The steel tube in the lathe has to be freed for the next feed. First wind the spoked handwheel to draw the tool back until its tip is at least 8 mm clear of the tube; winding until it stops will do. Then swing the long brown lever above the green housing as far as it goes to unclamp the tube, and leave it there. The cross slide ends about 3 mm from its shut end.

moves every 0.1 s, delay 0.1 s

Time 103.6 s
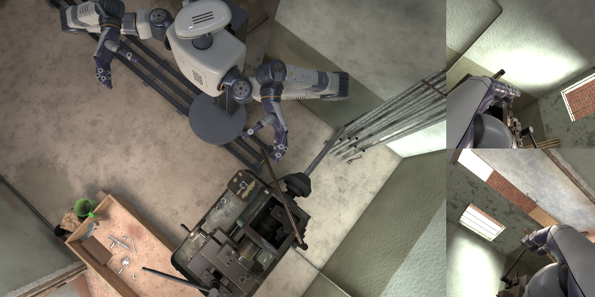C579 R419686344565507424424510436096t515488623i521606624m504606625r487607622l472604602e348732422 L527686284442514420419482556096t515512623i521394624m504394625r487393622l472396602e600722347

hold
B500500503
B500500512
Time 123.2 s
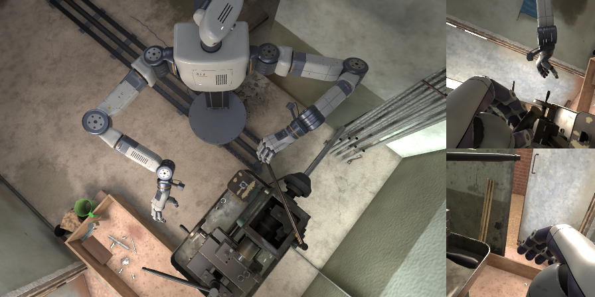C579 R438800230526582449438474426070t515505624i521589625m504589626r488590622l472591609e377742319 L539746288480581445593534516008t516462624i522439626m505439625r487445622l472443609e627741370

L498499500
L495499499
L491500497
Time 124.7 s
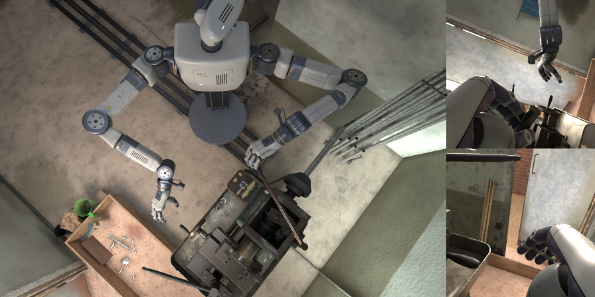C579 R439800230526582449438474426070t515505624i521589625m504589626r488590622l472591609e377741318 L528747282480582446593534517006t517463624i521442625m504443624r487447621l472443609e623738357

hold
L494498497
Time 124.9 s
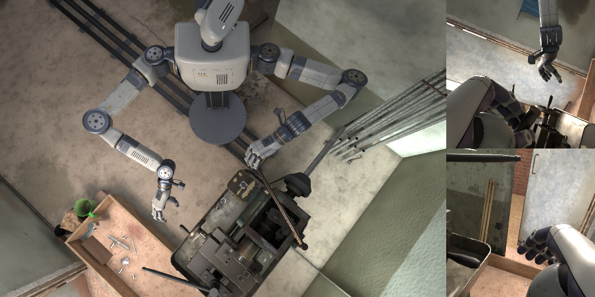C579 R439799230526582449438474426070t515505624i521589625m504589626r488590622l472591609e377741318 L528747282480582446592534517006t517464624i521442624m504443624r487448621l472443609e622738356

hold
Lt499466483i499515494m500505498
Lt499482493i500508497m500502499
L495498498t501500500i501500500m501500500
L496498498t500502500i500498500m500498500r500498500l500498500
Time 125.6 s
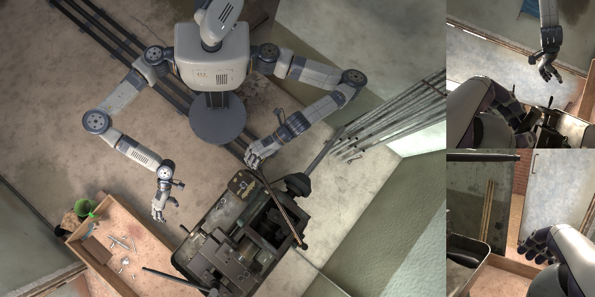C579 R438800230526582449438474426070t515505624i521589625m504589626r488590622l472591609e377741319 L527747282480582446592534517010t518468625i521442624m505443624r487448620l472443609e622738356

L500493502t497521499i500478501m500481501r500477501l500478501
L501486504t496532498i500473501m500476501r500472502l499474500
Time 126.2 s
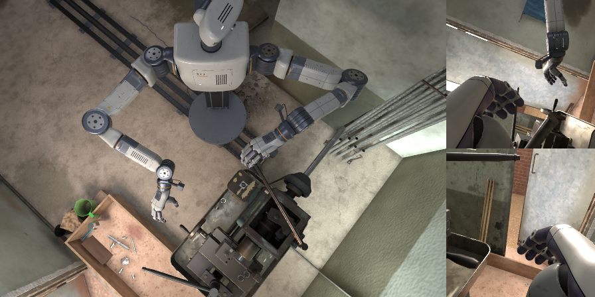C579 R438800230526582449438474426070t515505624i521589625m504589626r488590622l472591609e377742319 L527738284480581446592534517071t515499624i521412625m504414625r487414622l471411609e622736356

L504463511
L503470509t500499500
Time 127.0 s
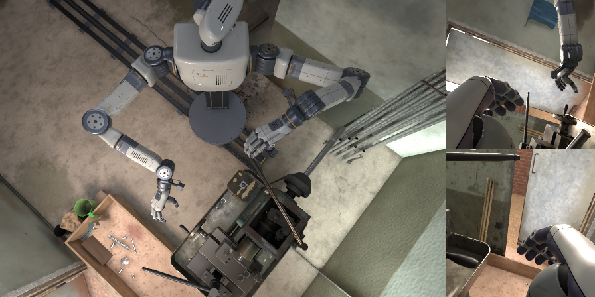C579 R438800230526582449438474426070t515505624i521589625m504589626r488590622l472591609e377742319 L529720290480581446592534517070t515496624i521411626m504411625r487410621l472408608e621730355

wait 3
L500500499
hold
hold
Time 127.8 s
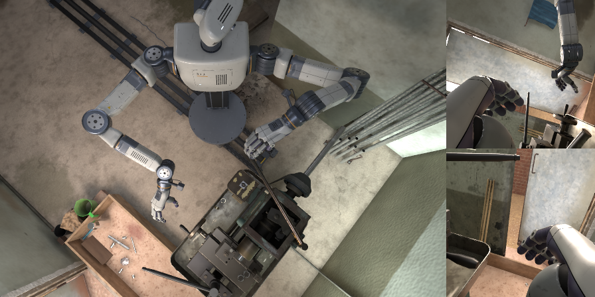C579 R438800230526582449438474426070t515505624i521589625m504589626r488590622l472591609e377742319 L529720289480581446592534517070t515496624i521411626m504411625r487410621l472408608e621730355

hold
hold
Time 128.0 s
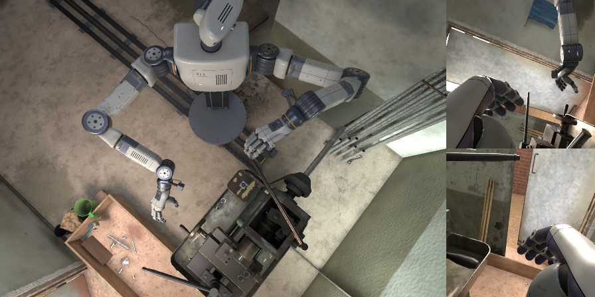C579 R438800230526582449438474426070t515505624i521589625m504589626r488590622l472591609e377742319 L529720289480581446592534517070t515496624i521411626m504411625r487410621l472408608e621730355

hold
hold
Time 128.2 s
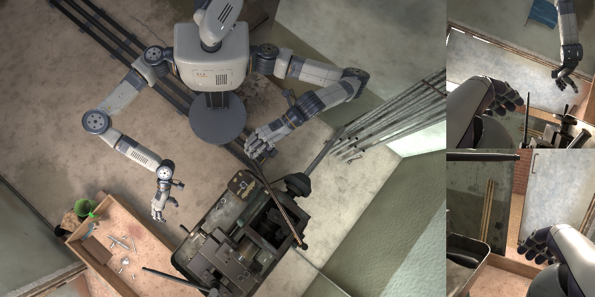C579 R438800230526582449438474426070t515505624i521589625m504589626r488590622l472591609e377742319 L529720289480581446592534517070t515496624i521411626m504411625r487410621l472408608e621730355

hold
hold
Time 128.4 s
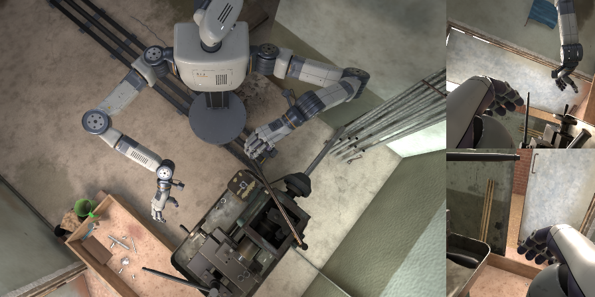C579 R438800230526582449438474426070t515505624i521589625m504589626r488590622l472591609e377742319 L529720289480581446592534517070t515496624i521411626m504411625r487410621l472408608e621730355

hold
hold
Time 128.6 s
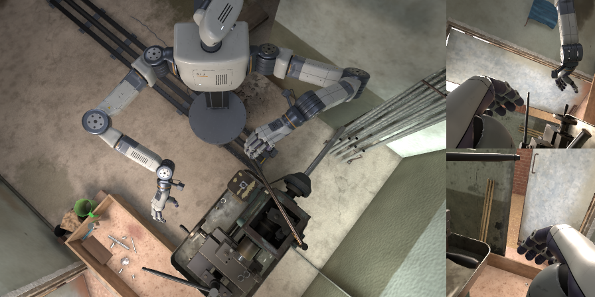C579 R438800230526582449438474426070t515505624i521589625m504589626r488590622l472591609e377742319 L529720289480581446592534517070t515496624i521411626m504411625r487410621l472408608e621730355

hold
hold
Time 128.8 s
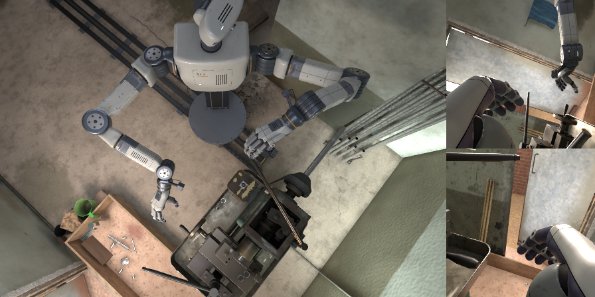C579 R438800230526582449438474426070t515505624i521589625m504589626r488590622l472591609e377742319 L529720289480581446592534517070t515496624i521411626m504411625r487410621l472408608e621730355

hold
hold
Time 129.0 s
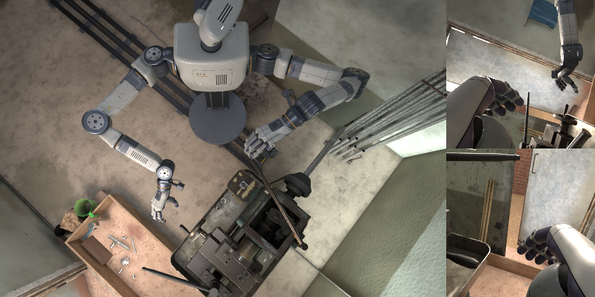C579 R438800230526582449438474426070t515505624i521589625m504589626r488590622l472591609e377742319 L529720289480581446592534517070t515496624i521411626m504411625r487410621l472408608e621730355

done
